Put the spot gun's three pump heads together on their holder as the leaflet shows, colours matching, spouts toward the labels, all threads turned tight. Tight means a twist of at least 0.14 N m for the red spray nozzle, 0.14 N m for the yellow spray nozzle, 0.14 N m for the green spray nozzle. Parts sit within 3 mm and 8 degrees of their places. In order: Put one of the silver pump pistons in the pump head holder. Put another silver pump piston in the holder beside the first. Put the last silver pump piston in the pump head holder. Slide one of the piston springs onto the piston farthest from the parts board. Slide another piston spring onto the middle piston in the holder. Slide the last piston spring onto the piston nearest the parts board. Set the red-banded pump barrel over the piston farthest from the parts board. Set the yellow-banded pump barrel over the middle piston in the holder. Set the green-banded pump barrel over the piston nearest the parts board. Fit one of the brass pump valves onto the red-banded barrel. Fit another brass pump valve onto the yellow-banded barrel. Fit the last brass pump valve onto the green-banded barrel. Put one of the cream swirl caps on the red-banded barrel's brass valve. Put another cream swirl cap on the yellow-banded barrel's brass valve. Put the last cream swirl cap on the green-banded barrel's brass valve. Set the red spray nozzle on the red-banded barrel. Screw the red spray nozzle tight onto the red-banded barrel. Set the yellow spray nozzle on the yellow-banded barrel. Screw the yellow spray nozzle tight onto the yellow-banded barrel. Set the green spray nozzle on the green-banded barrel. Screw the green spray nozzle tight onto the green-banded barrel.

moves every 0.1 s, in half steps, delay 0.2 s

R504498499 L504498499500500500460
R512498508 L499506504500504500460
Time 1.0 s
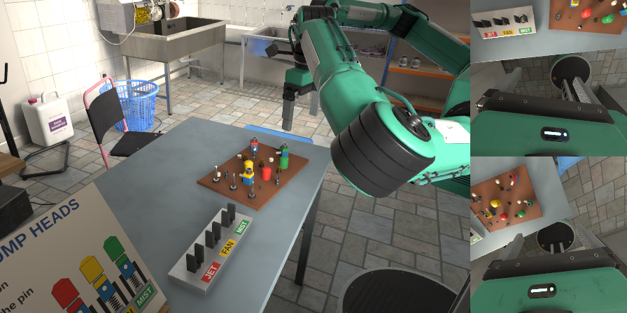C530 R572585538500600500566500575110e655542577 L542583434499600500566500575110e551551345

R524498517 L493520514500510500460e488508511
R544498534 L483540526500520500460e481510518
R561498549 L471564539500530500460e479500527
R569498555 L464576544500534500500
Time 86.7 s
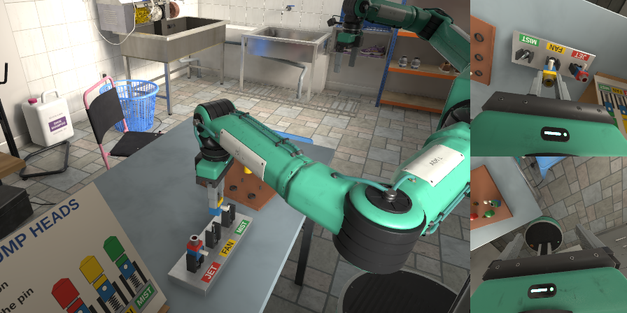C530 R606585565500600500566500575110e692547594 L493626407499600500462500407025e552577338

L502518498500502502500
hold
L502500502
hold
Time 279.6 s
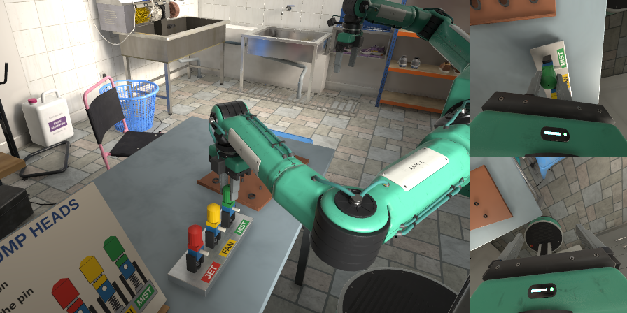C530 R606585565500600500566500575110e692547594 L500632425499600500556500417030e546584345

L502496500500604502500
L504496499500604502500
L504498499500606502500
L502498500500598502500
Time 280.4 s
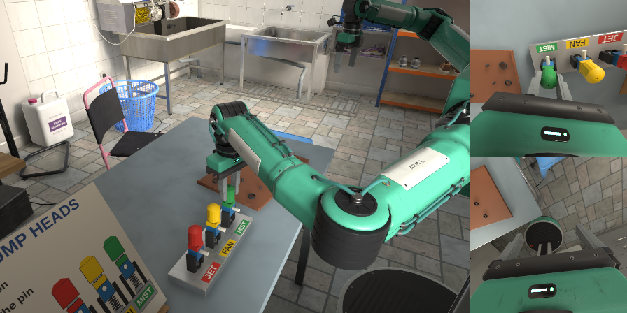C530 R606585565500600500566500575110e692547594 L500632425499600500430499429030e546584345

L502498500498500502512
hold
L504496499500500500500
hold
L502498500500492500500
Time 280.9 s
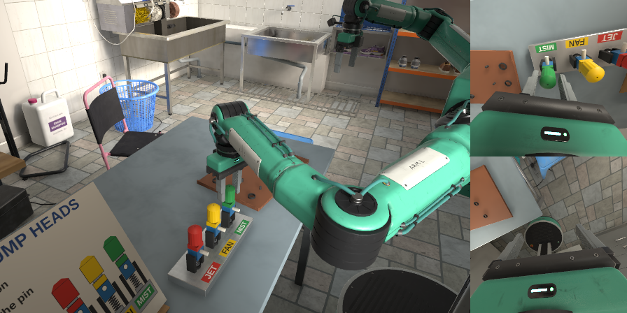C530 R606585565500600500566500575110e692547594 L500632425498600499429498429042e546584345

L502498502500456500500
L502498502500416500500
L502498500500398500500
L504498499500396498500
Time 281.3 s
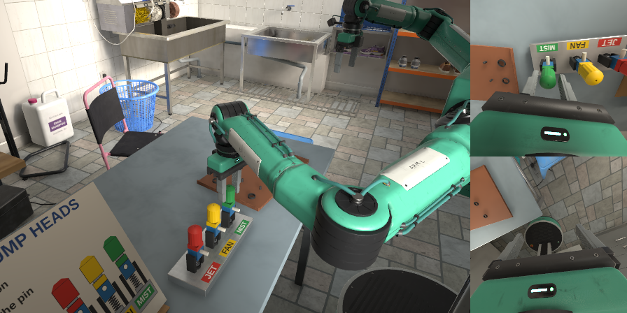C530 R606585565500600500566500575110e692547594 L500632425499600500441499419042e546584345

L504496499500396498500
L502496502498396500500
L502498502498396500500
L502498500500396500500e496494503
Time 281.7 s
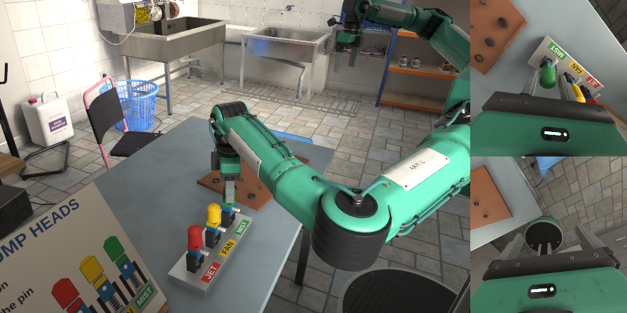C530 R606585565500600500566500575110e692547594 L500632424499600500526500403042e546584345

L502498500500396500500
L502496500500394500500
L504498499500396498500
L504498499500396498500
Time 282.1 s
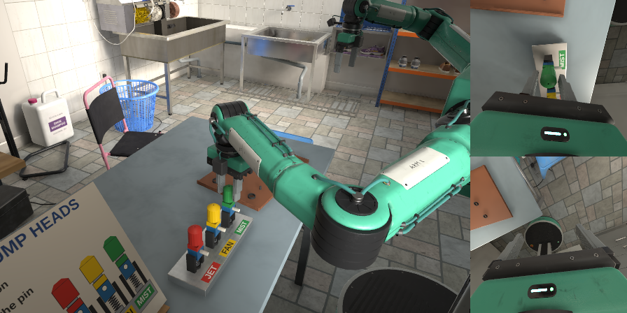C530 R606585565500600500566500575110e692547594 L500632425498600499582501443042e546583345

L502498502500396500500
L502496502500396500500
L502496500500396498500
L502498500500396498500
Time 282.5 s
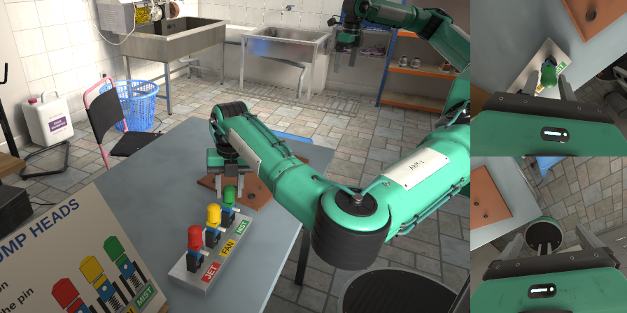C530 R606585565500600500566500575110e692547594 L500632425498600499598502520042e546584345

L502498502500396500500
L504498501500396500500
L504498499500396500500
L502498500500396498500
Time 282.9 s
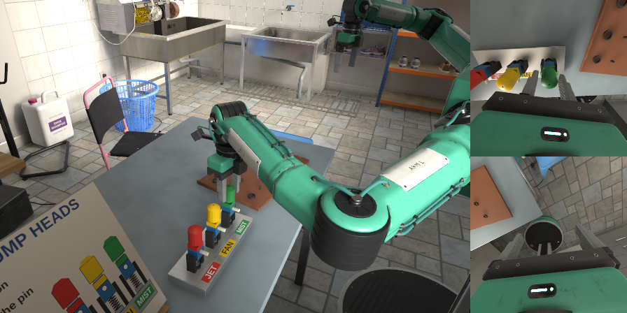C530 R606585565500600500566500575110e692547594 L500632425499600499554501584042e546584345

L502496500500396498500e496494503
L502496500500396500500
L504496499500396500500
L504498499500394500500
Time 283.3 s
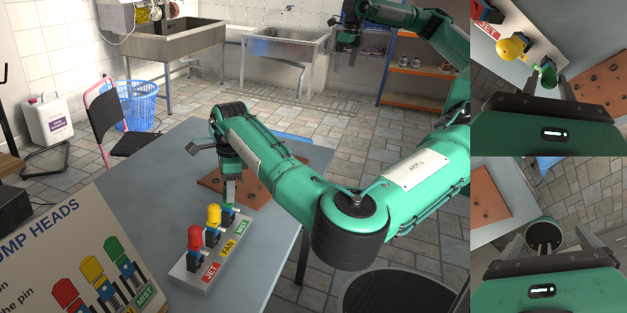C530 R606585565500600500566500575110e692547594 L500632425499600499477500597042e546584345

L502498500500394500500
L502498502500396498500
L502498502500396498500
L502498500500404500500
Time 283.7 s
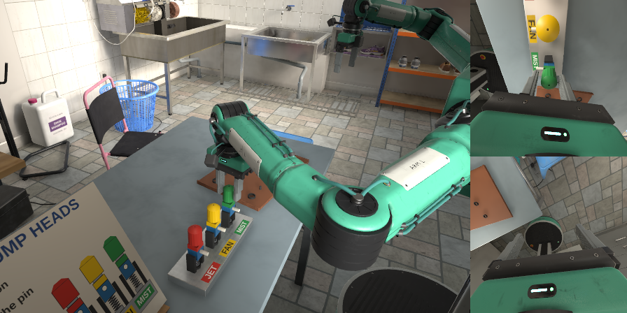C530 R606585565500600500566500575110e692547594 L500632424499600500414499550042e547584345

L504496499498440500500
L504496499498480500500
L502498502
L502498502500500500483
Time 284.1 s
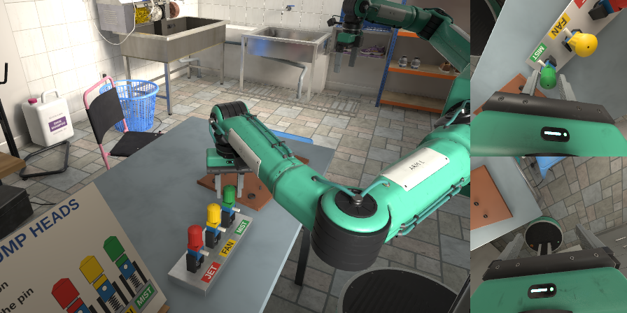C530 R606585565500600500566500575110e692547594 L500632424499600499401499487042e546584345

hold
hold
hold
L502498500500508502500
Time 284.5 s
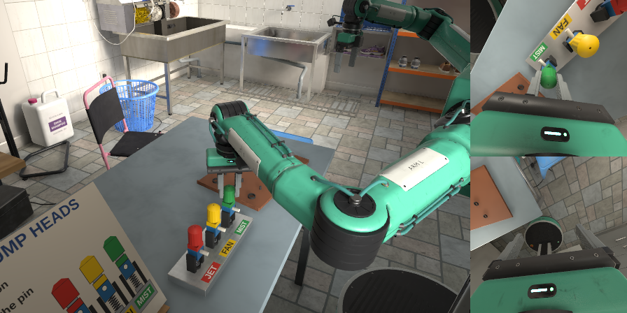C530 R606585565500600500566500575110e692547594 L500632425499600499401499486029e546584345

L502498500500542502500
L502498500500578500500
L502498500500596500500
L504498499500598500500
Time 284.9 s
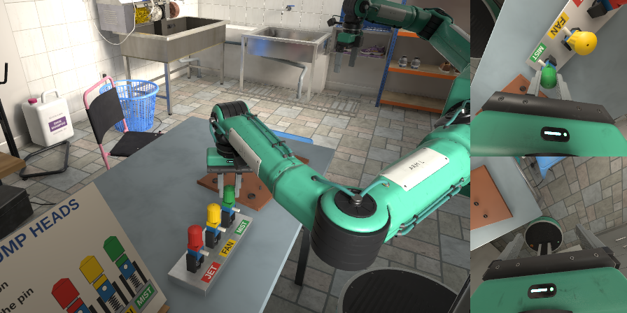C530 R606585565500600500566500575110e692547594 L500632425498600499400498500029e546584345

L504498499500598502500
L504498499500598500500
L502498500500598500500e495494505
L502498500500598500500
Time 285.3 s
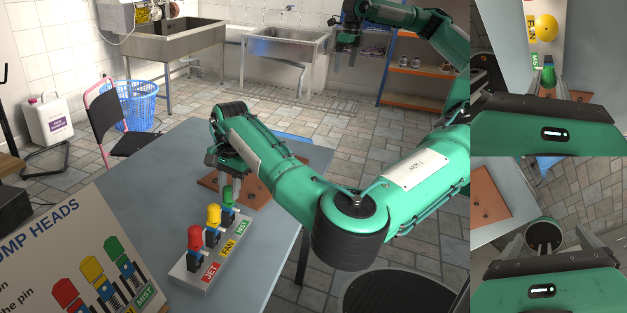C530 R606585565500600500566500575110e692547594 L500632425498600499426499567029e546585345

L502498500500598500500
L502498500500596500500
L504498499500596502500
L504498499500598502500
